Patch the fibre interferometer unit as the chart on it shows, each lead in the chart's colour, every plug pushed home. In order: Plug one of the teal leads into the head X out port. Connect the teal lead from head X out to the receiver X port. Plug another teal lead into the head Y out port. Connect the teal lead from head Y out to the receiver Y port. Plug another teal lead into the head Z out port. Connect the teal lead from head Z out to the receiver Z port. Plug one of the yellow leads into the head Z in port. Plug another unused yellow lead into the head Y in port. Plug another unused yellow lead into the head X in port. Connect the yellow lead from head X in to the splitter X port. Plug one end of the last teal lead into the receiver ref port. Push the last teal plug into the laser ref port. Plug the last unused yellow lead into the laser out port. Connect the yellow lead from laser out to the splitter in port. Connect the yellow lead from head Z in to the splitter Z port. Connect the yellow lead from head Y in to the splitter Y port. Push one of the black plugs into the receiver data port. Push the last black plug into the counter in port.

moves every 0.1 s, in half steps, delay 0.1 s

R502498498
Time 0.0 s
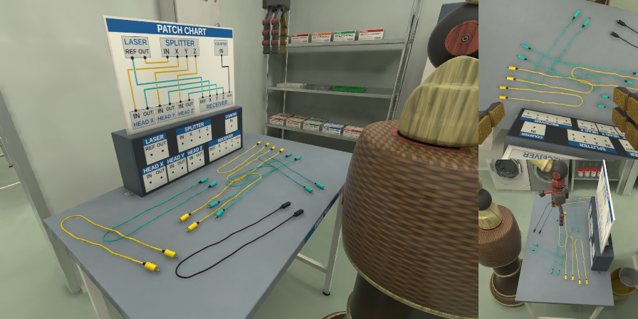C524 R526502460500600500461500408132e590391388

B495502500
B483506500
R507494495 B470511500
B465513500
B470511500
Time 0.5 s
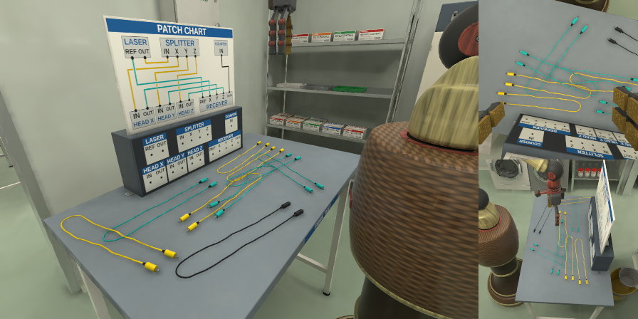C524 R532503455500600500461500408132e596391383

B483506500
hold
hold
hold
hold
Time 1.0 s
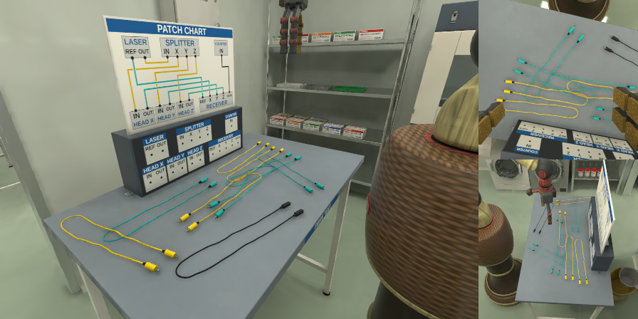C524 R536503450500600500461500408132e600391379

hold
hold
hold
hold
hold
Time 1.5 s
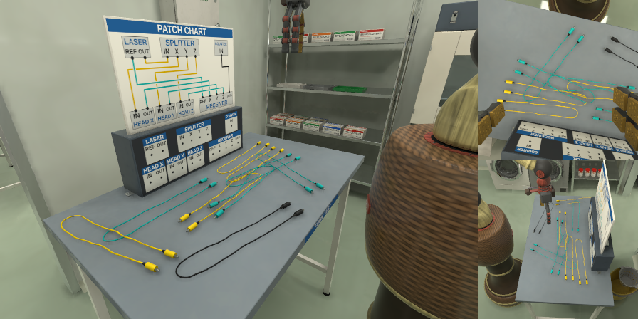C524 R538502449500600500461500408132e601391377

hold
R505498497
R505506497e496510503
R504518497e495524505
R502534498e495538505
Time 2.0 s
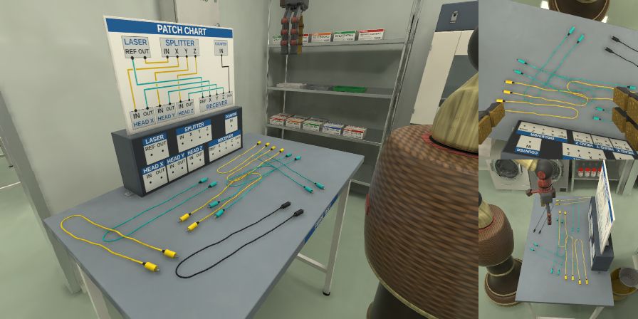C524 R538504449500600500461500408132e601393378

R500544500e495544505
R500550500e493546507
R502544498e495544505
R504540497e496542503
R504538497e496542503
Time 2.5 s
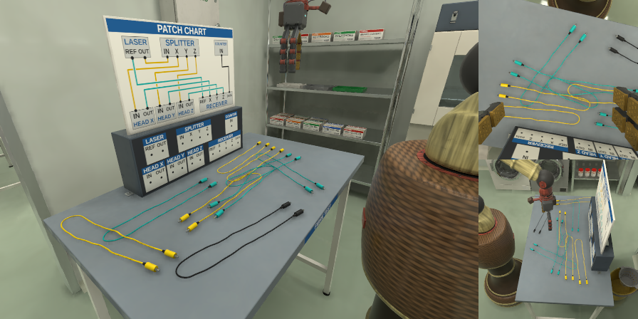C524 R537516450500600500461500408132e601402378

R504538497e497542505
R502536498e496542503
R502536500e496542503
R502538500e495544505
R502538500e496544503
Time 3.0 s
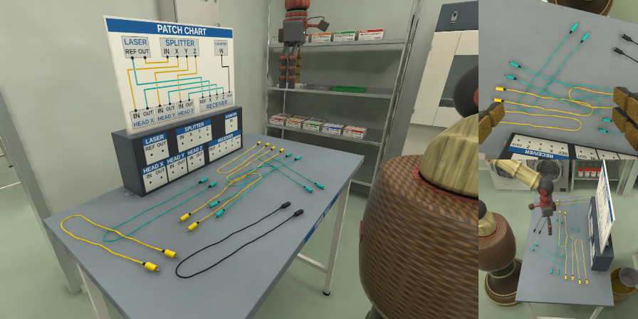C524 R538527450500600500461500408132e601413378

R502540498e496544503
R502538498e496544503
R502538498e496544503
R502530500e498542500
R502518500e498532500
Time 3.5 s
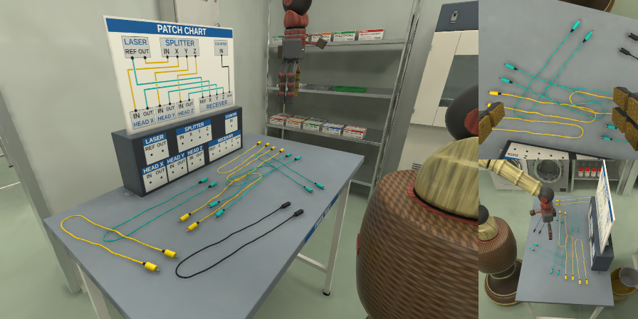C524 R537538449500600500461500408132e601424378

R502506500
hold
R502498498
hold
hold
R480508492500506500460
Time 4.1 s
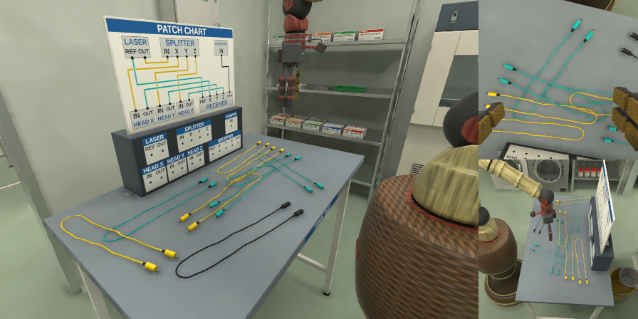C524 R537540449500600500461500408132e601428378

R456522486500516502460
R435538480500540502460
R424550476503562504500
R419560473503578504500
R419564471503584505460
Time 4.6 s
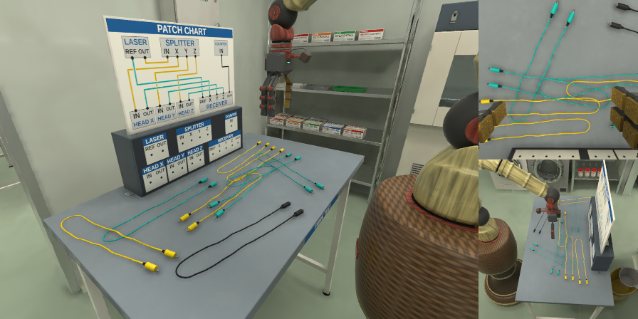C524 R525547446500600501437501422126e593431382

R419564471505588505460
R421566471507588505460
R421566473507588503460
R420566475505588503460
R418566476505588503460
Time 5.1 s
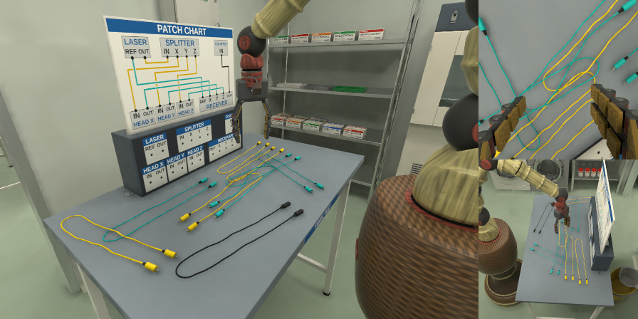C524 R503565439501600506400502492082e576438387

R419566473506586501460
R422564475506582501461
R426558478504572501500
R439544482502550502500
R455530487502526502500
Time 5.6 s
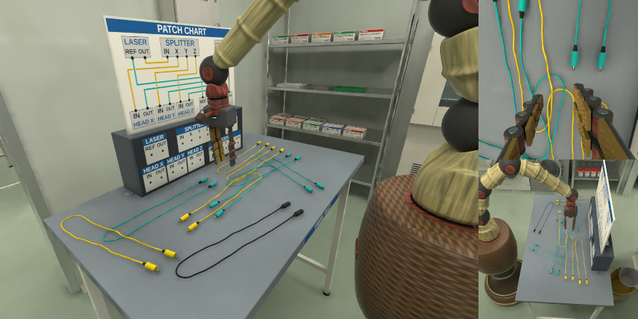C524 R479584433508599508425501566032e550455391

R476514493500510502500
hold
hold
hold
hold
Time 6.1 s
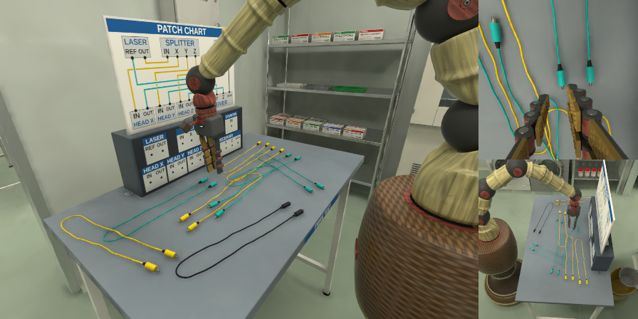C524 R474587431508599508430500571025e547457392

hold
hold
R504496501
R504494501
hold
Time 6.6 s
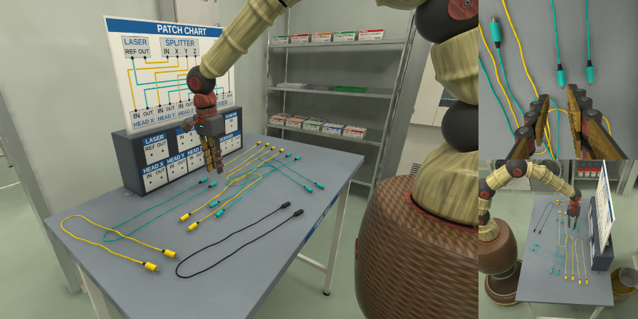C524 R474587431508599508430500571025e547457392

hold
hold
R485522487502490500500
R471544475502482500500
R470556473502482498500
R480546484502488500500
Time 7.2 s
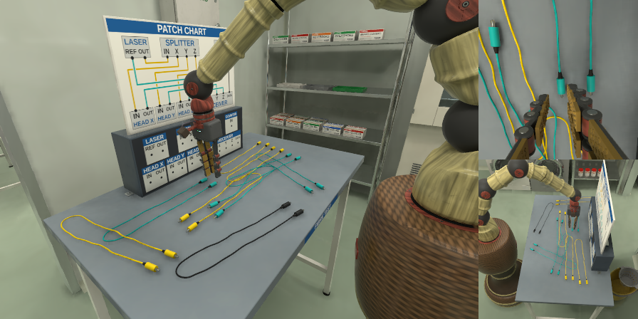C524 R471592429508599509425500567025e544460391

R494534491502494500500
R502520498
R502508502
hold
hold
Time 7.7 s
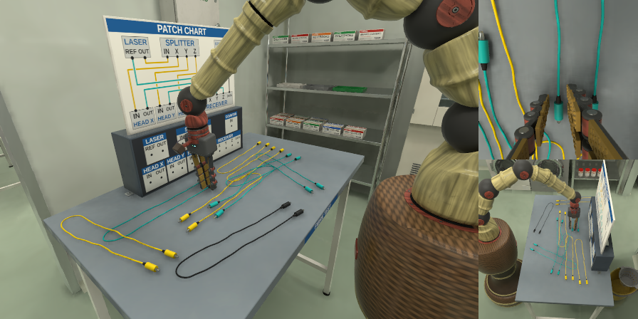C524 R468600426508599511422500562024e539465390

R502502502500500500476
R504502499
R504502499
hold
hold
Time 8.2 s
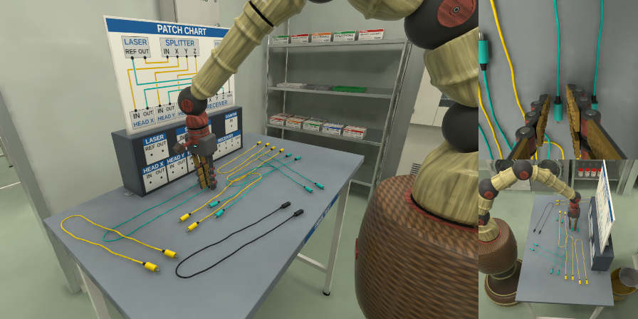C524 R468600426508599511422499562020e539465390

hold
hold
hold
R504486497500496500500
R499462496500490500500
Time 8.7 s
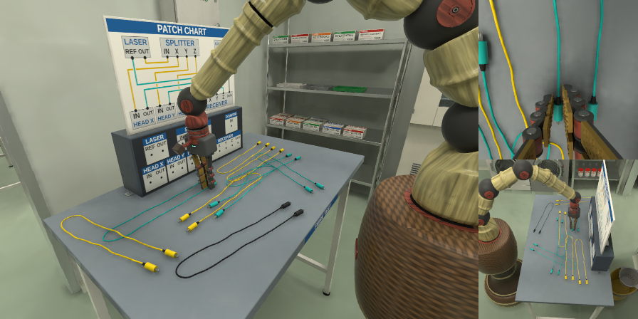C524 R468600426508599511422499562012e539465390

R490446492500472500500
R482448483500448498500
R475464476500428498500
R466476474500416500500
R462484475500410500500
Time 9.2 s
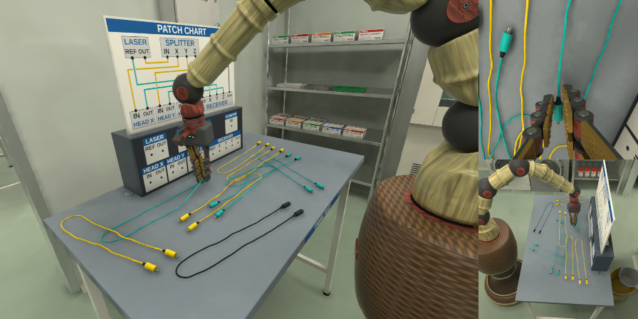C524 R464590423505599513405500531012e542460386

R461492477500410502500
R459498480500410502500
R454502485500410502500
R448504494500416500500
R444508503498426500500
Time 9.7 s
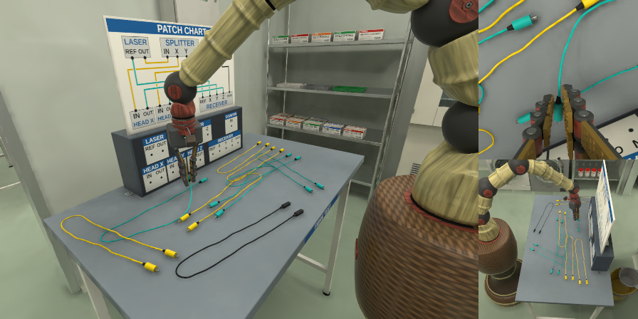C524 R452589417493599513413500451012e540461384

R447512512498446502500
R457510519500472502500
R475504517
R492498510
hold
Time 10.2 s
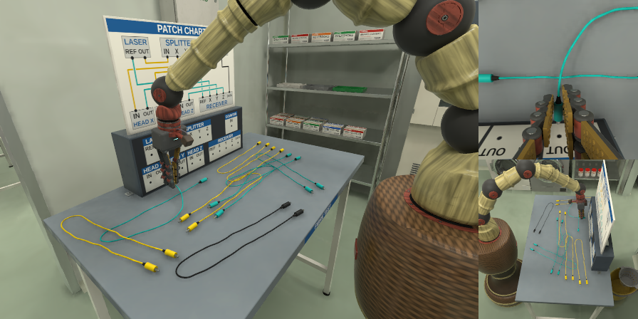C524 R440593420489599509439501421012e533468387

R504496501500500502500
hold
hold
R489496508
R481494516
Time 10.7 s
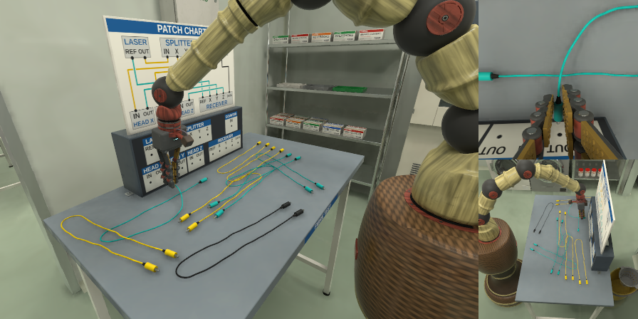C524 R439593420488599510439500421012e534468387

R481492516
R484492513500500502500
R488490511
R488490513503500504500
R486490513
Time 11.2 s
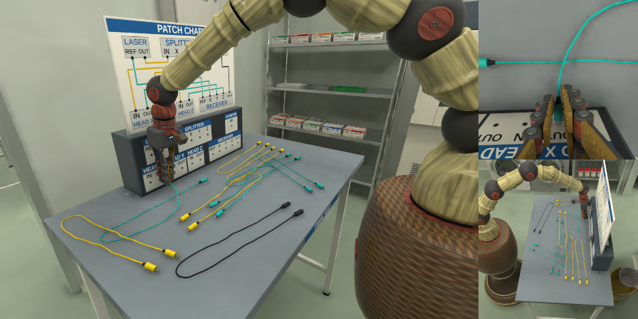C524 R435592423489599509439500421012e531472389

R486490513
R486490513
R491492508
R496494503
R500496500501500504500
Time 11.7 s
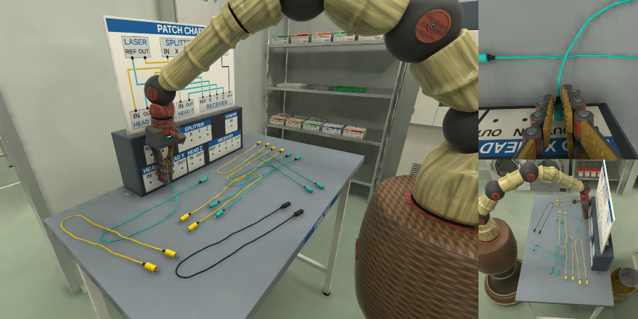C524 R434592424489599509439501421012e530473389

R502496500
hold
hold
R504496499
hold
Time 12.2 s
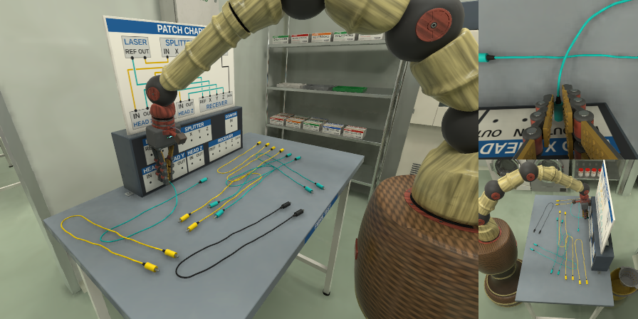C524 R434592424488599510439500421012e530472389

R504496499500500500500
hold
R504496499500500500513
hold
hold
hold
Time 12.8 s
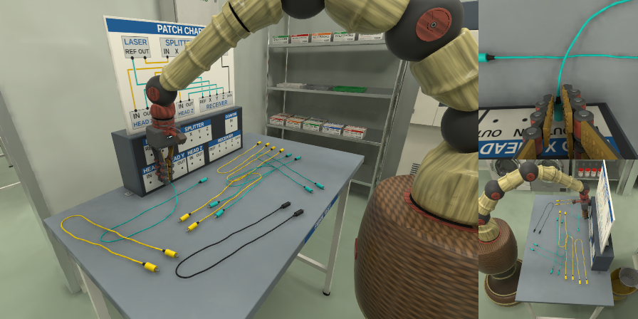C524 R434592424488599510439500421012e531472389

hold
hold
R502496502
hold
R504490501
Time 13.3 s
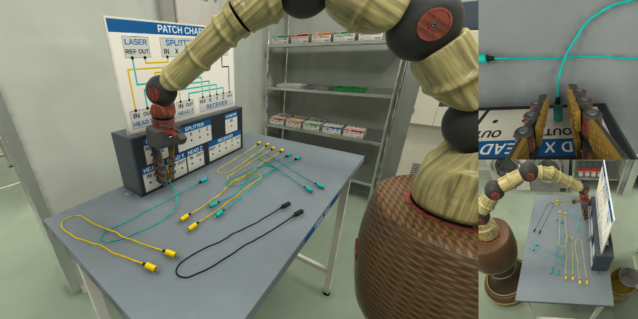C524 R434592424488599510439500421025e531472389

R509472496
R517458495498504500500
R527456495498516500500
R537468503500534498500
R541480512500556498500
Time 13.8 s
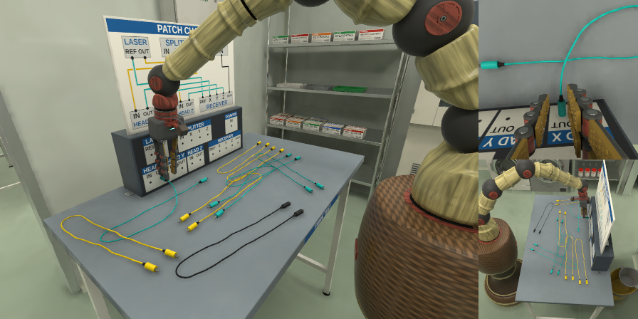C524 R438585423488599510433499426025e534467388

R544488524498570498500
R545492530498578498500
R544494534498582498500
R544496536498582498500
R544502538498582498500
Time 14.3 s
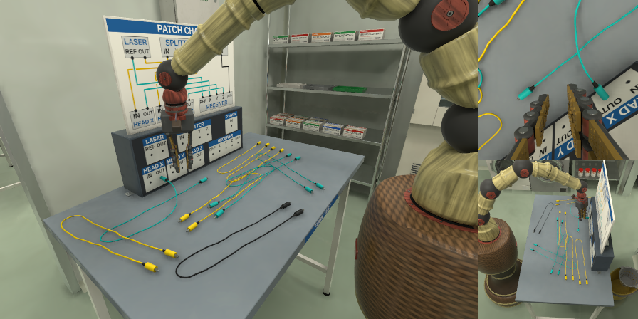C524 R450583430498599513400499492025e538463390

R544504538498582498500
R544506538500580500500
R542506537500572500500
R539508533500560500500
R534512526498540500500
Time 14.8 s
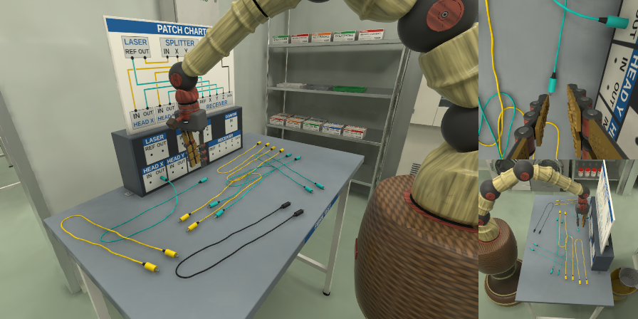C524 R460585439506599510415500552025e540464394

R526512519500522500500
R514506509500510500500
hold
hold
hold
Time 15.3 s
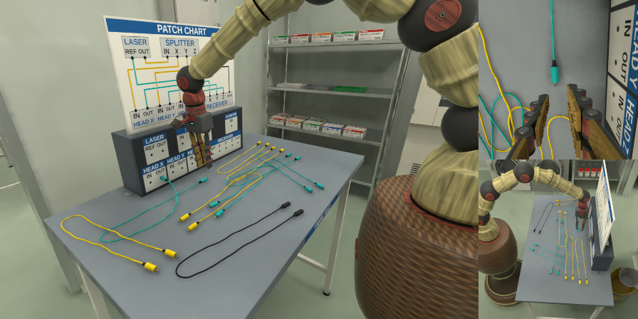C524 R464587442507599508424500565025e541465397

hold
hold
R504494501
hold
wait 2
R489522478502500500500
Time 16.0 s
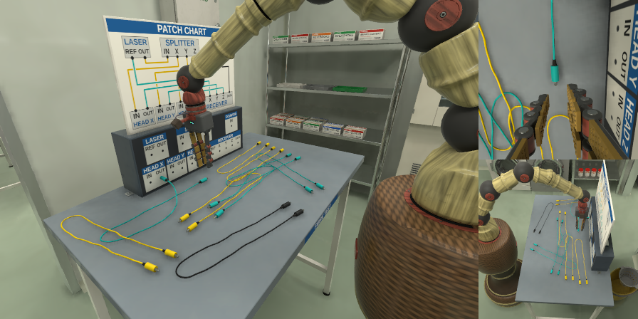C524 R464587442507599508424500564025e541464397

R475544458502500498500
R475554454
R482544471502500500500
R495532485
R504522497
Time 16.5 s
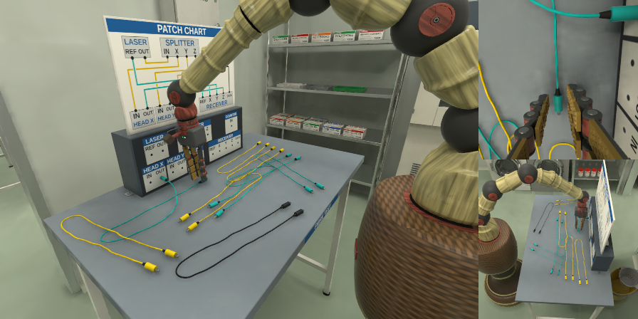C524 R459597435509599510424501564025e535471395

hold
R504502501
hold
hold
R504502501500500498475
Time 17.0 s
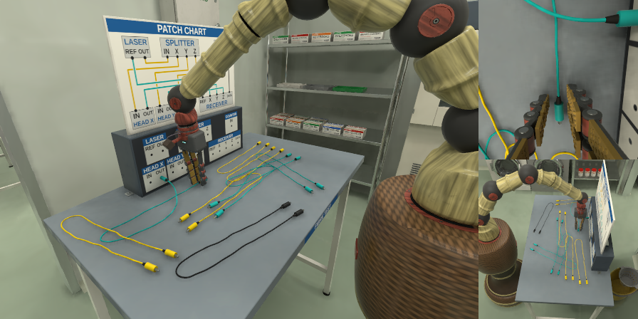C524 R459600434508599510424500564025e534472395

hold
hold
hold
hold
hold
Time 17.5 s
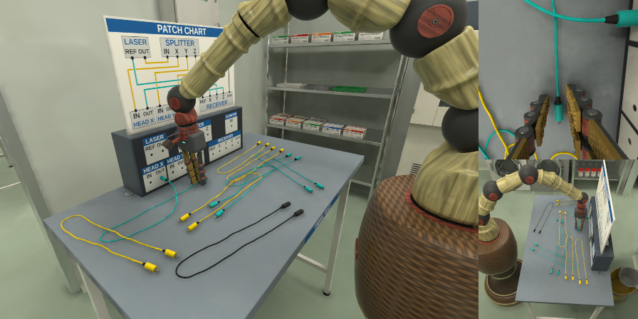C524 R459600434508599510424500564023e534472395

R506502499
hold
hold
hold
R509486502500496500500
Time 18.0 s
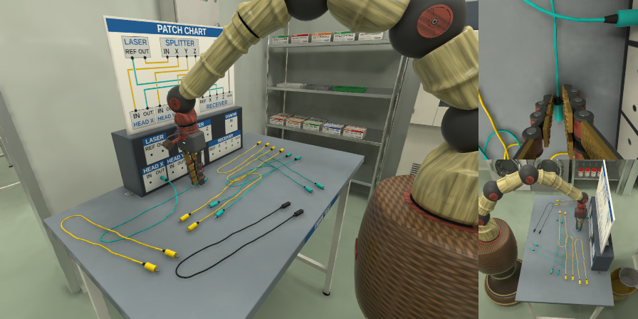C524 R459600434508599510424500565012e534472395

R514460507500492500500
R523436522500474500500
R541428543498446500500
R555440560498424500500
R563456571500414500500
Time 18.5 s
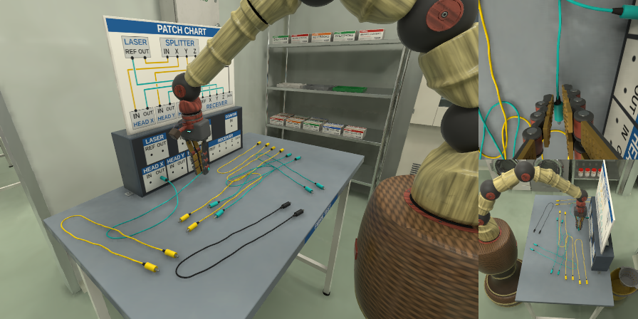C524 R463590439506599512412500547012e541464395

R564474575502410500500
R563486579502408500500
R559500582502410500500
R553512583502412500500
R541520582502416500500
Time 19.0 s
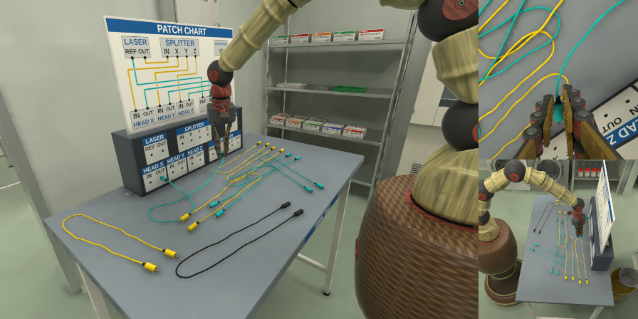C524 R479584459495599512405499468012e555456402

R524526581502422500500
R506526570502440500500
R490522551502468500500
R483512528
R491502508502498502500
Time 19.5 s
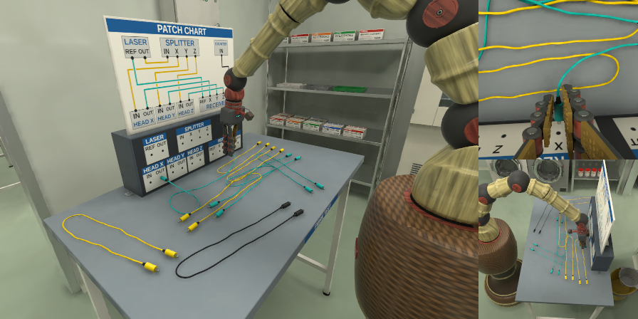C524 R484591478489599508438500421012e556462415

hold
R504494497
hold
hold
hold
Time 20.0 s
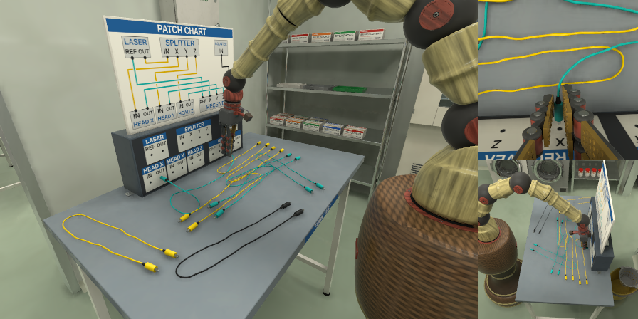C524 R483592480489599509439500421012e555464416

R499496496
R499496496
hold
hold
R498496500502500502500
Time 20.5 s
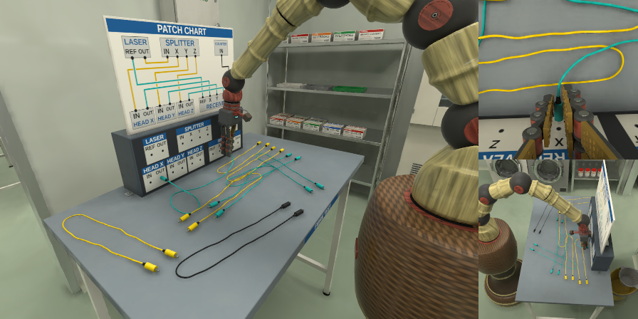C524 R482592480489599509439500421012e555464416

R495494503
R493492505502500502500
R489492506
R487492509502500502500
R485490509
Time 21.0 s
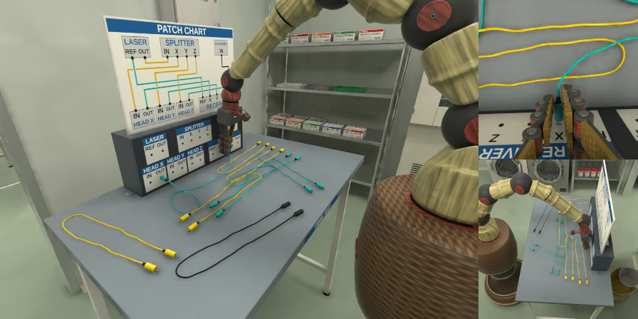C524 R481592481488599510439500421012e555464416

R485490509
R484490509
R485492509
hold
R496494501
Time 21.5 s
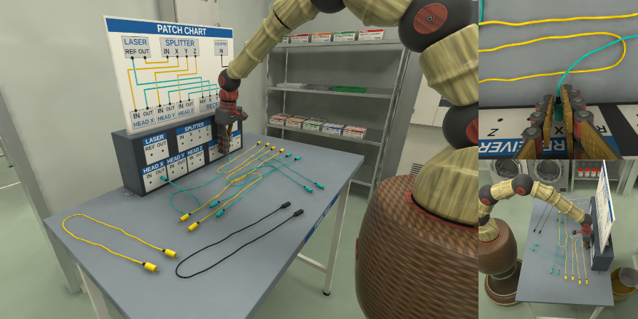C524 R479592482489599509439501421012e553466417

R500496498
R502496498
hold
R500496498500500500500
hold
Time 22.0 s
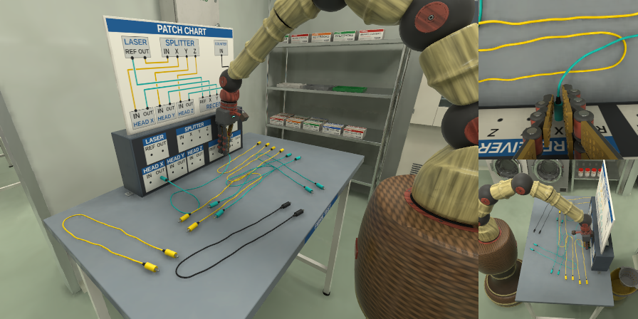C524 R479592482488599510439501421012e554465417

hold
R500496498500500500513
hold
hold
R500496498500500502500
hold
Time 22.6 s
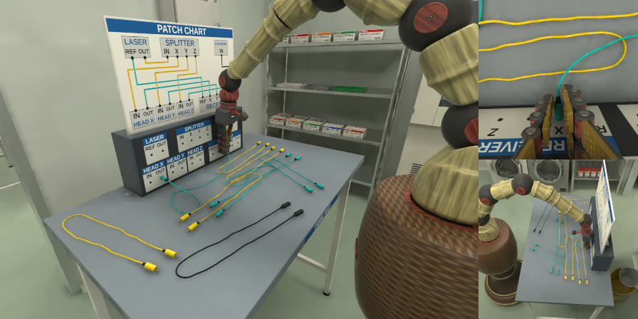C524 R479592482488599510439501421018e553466417

R504496497
R505492497
R509476492
R511460485498498500500
R515456462498488500500
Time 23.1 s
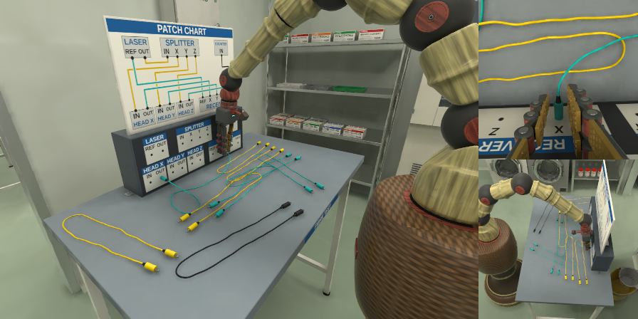C524 R480590482488599510439501421025e554464416

R518464435500474500500
R513476404500454498500
R505484381500438498500
R500492367499428496500
R495494364497426496500
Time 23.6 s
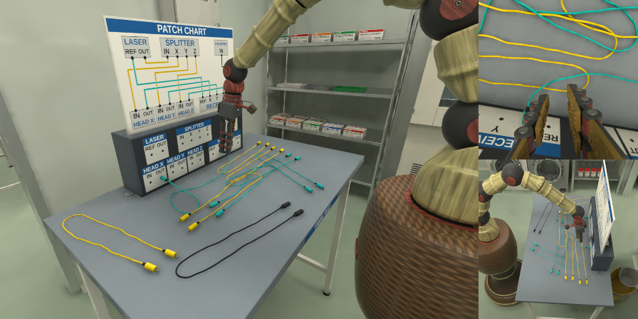C524 R483583463486599506466501406025e560454405

R493496365497426496500
R493500365498426498500
R493502365498426498500
R493502363498428498500
R493504363500430498500
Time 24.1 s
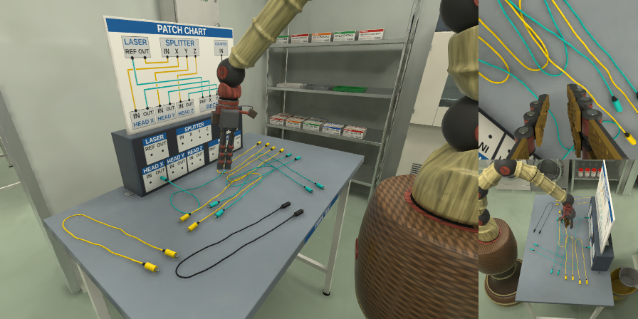C524 R480583427488599497533501406025e561448391

R492506365500432498500
R491508375498438498500
R494510387498448498500
R499512411498468500500
R500510437498486500500
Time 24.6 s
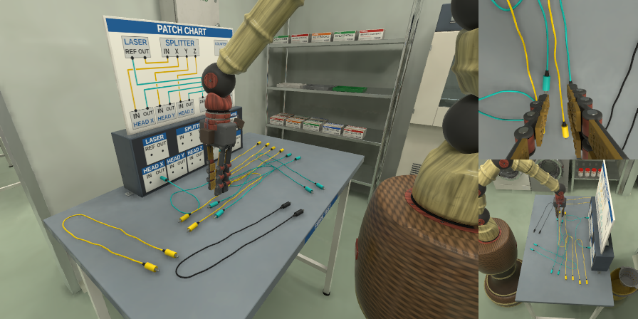C524 R478585393493599492579500439025e558447378

R502504467
hold
hold
hold
hold
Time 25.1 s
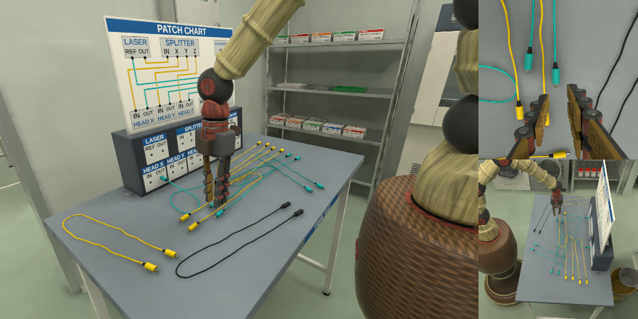C524 R477587385494599491583500444025e558447374

hold
hold
R503496504
hold
hold
hold
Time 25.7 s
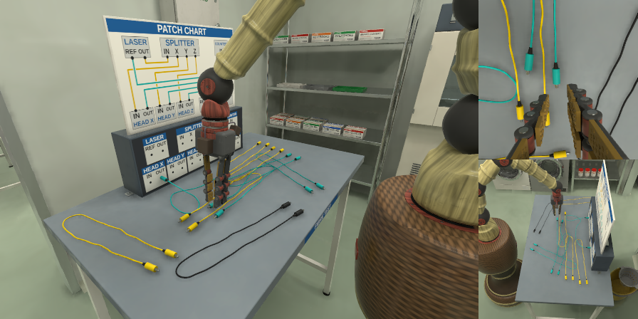C524 R477587385494599491583500444025e558448375

R514520520502498500500
R523544536504498497500
R524554538504500497500
R514546528
R509534513502500500500
